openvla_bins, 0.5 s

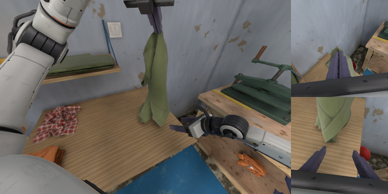R 180 147 542, -39 20 90, 84 -33 44, 82. L 47 -258 364, 29 -1 96, 93 22 -28, 2. Base. Head 26 37. Camera 1383, 0 -80 -61

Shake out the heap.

128 131 131 135 125 129 157 128 128 128 128 128 128 8 128 128 128 128 128
